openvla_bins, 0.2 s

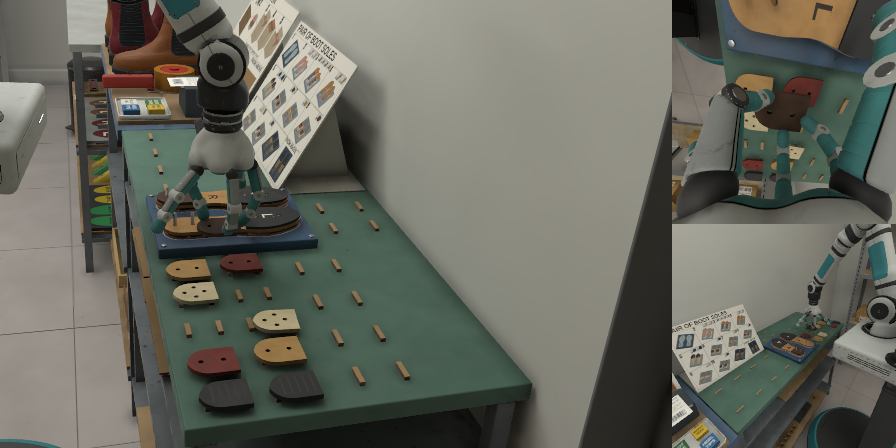R -183 -12 1276, -7 90 42, 89 25 -39, 48, tips 0 -32 148, 110 -36 130, 19 25 148, -20 26 148, -112 -37 129. Base. Camera 641, 8 -90 -42

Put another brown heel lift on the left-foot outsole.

106 113 153 128 128 128 54 128 128 128 128 128 128 128 128 128 128 128 128 128 128 128 128 128 128
